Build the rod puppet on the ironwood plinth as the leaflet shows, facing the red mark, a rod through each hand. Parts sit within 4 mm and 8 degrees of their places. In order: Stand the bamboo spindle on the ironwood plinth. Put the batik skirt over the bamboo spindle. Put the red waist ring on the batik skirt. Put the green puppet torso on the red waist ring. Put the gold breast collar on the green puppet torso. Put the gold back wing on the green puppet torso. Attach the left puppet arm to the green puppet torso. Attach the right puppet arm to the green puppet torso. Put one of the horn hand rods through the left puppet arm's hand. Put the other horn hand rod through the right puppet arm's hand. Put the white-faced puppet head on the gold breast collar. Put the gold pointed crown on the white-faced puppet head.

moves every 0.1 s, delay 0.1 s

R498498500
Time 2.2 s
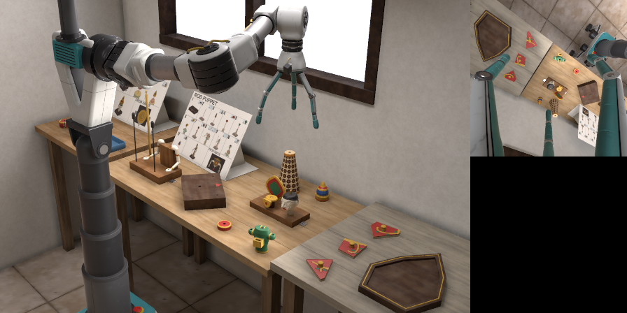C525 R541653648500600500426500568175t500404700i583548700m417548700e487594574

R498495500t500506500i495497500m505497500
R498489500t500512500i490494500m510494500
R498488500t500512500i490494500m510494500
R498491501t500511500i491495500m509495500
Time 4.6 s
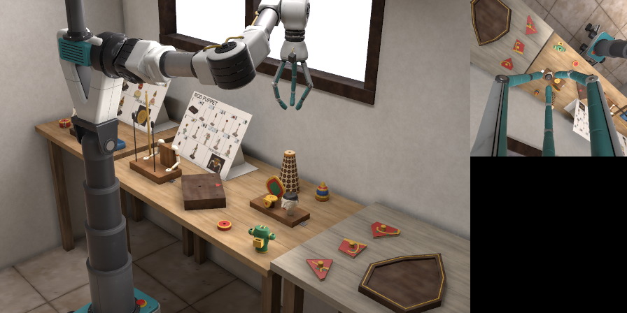C525 R545650672500600500421500561027t500480699i517510699m483510699e496595591

Ri504502502m496502502 B535525542
Rt500494502 B523515529
hold
hold
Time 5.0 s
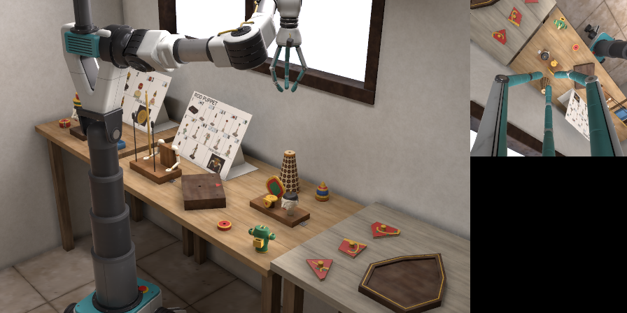C525 R543649709500600499415501552030t500478700i518510700m482510700e507595623

hold
hold
hold
hold
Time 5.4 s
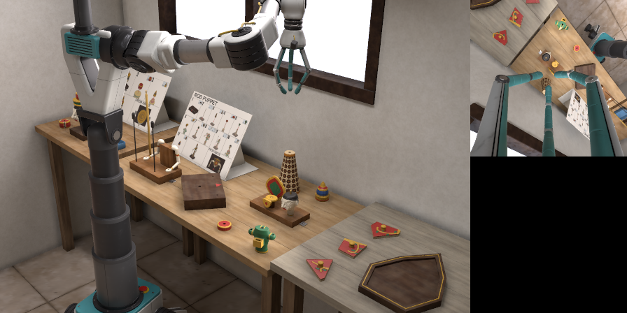C525 R546650704499600500415500552030t500479700i519511700m481510700e507594623

hold
hold
hold
hold
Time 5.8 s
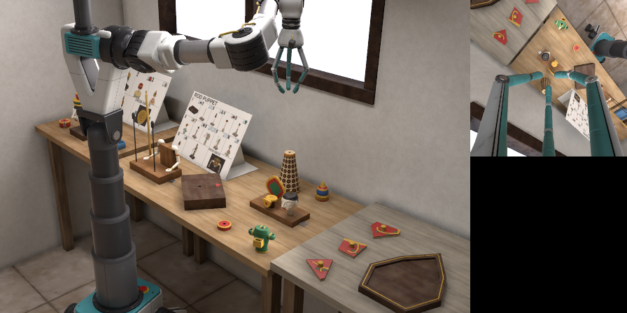C525 R545649705500600500415500552030t500479700i519511700m481510700e507595624

hold
hold
hold
hold
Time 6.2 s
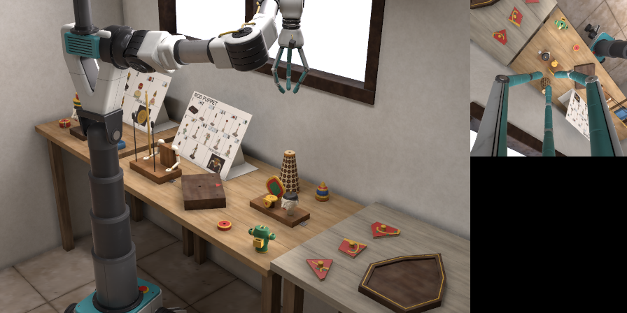C525 R545650705500600500415500552030t500479700i519511700m481510700e507595624

R499500502501499500500
R499502507502497499500
R500505515503494498500
R500508524505491497500
R501512534507488496500
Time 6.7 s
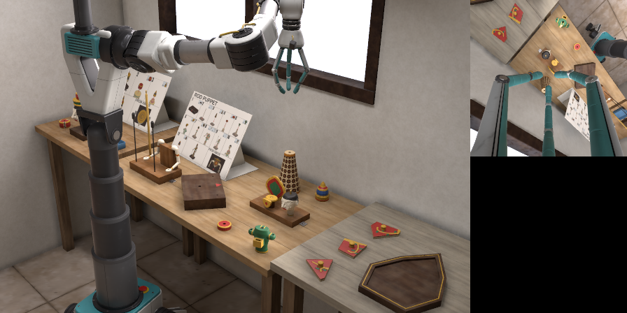C525 R545651708501600502413500549030t500479700i519511700m481510700e508596625

R500515543509485495500
R498517553511481493500
R495518562514477492500
R491517572516474491500
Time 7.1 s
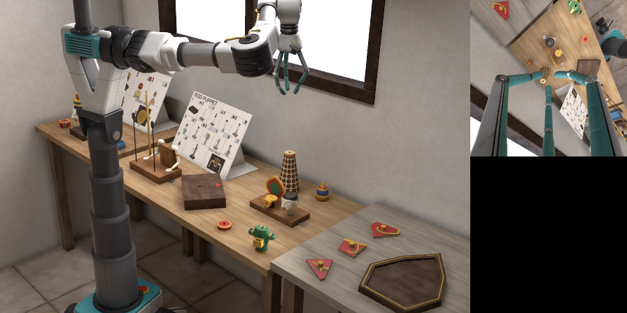C525 R546655721504599511406500535030t500479700i519511700m481511700e512601629

R485515581519471489500
R477512590521467487500
R467507598523464486500e515532530
R455500604526461484500e514532535
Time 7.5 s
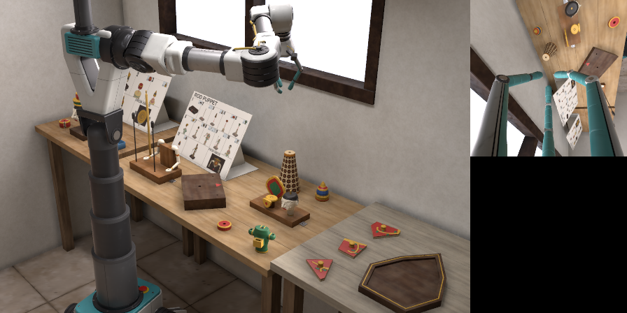C525 R541661752508593536400509499030t500479700i519511700m481511700e518615640

R442491609529460482500e512534536
R427482610533459480500e510535540
R415473607537460479500e507537543
R408468598538465481500e504537542
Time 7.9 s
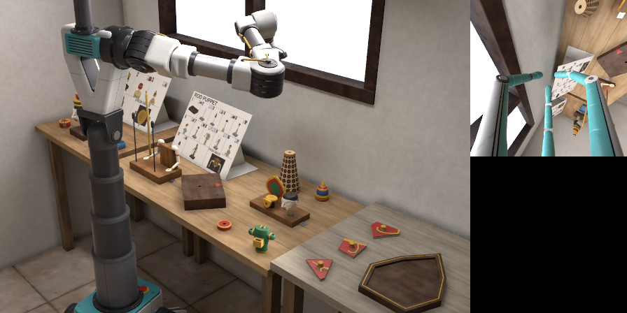C525 R525659785503578562411530466030t500479700i519511700m481511700e522624652

R407465583538471485500e501534539
R408464568536477491500e498532537
R406461555535479495500e496530536
R402455544535479497500e495527538
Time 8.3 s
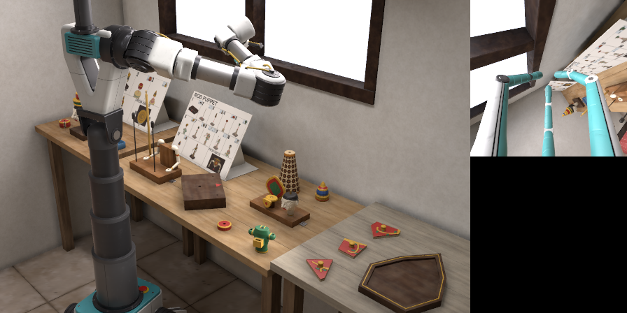C525 R494646817487547587434562457030t500479700i519511700m481511700e523636668

R396449534535477498500e493526542
R388446521535474498500e492523545
R379448506534470497500e490520547
R370454490532467495500e488516550
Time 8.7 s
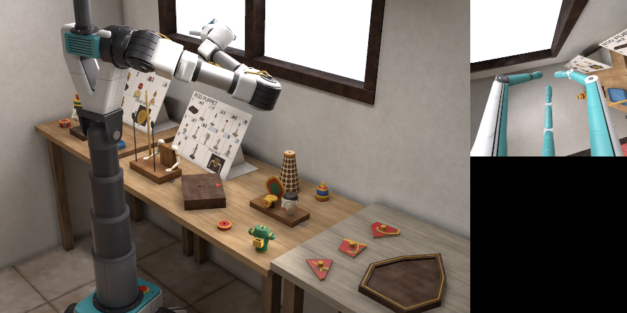C525 R459628830465512593446578469030t500479700i519511700m481511700e520645684

R365461476531463492500e485512555
R365469468530460489500e484503563
R376477469529459484500e484488570
R392490478525460478500e482474576
